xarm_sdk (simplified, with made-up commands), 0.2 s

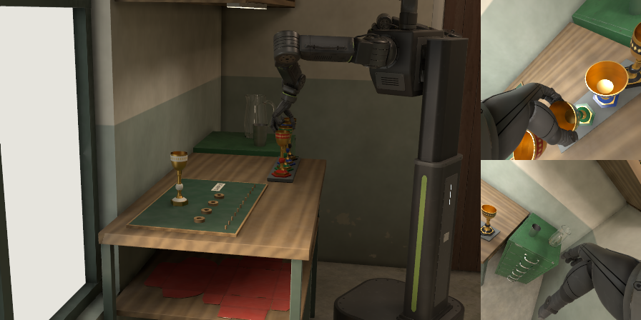R 441 -340 1185, 0 0 -100, 97 26 0, 81, tips 13 -10 103, 18 89 104, 3 90 105, -11 90 102, -24 88 86. L 439 216 942, -30 -17 -94, -81 -48 34, 51, tips 14 -8 105, 20 -71 105, 5 -71 106, -8 -33 50, -18 -33 45. Base. Camera -1011 2184 1394, 63 -74 -23, -76 -65 1
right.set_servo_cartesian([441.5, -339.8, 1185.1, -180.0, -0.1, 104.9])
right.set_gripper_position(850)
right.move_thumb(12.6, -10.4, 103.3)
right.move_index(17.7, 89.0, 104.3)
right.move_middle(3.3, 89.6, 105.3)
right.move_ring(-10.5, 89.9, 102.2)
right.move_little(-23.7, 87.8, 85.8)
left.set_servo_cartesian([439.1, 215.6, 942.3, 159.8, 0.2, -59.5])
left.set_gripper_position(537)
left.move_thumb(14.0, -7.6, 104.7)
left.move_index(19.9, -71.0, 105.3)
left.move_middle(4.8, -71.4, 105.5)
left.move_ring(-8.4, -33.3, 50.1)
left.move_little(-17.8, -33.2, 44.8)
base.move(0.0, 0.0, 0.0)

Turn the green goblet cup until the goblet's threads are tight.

right.set_servo_cartesian([441.1, -339.9, 1184.5, -179.9, -0.1, 104.9])
right.move_thumb(12.5, -10.3, 103.3)
left.set_servo_cartesian([437.9, 217.0, 942.5, 159.9, 0.0, -99.8])
left.set_gripper_position(379)
left.move_thumb(12.0, -15.7, 104.2)
left.move_index(19.9, -65.5, 105.3)
left.move_middle(5.1, -66.1, 105.2)
left.move_ring(-8.5, -34.4, 48.9)
left.move_little(-17.7, -34.1, 44.4)
base.move(0.0, 0.1, 0.0)
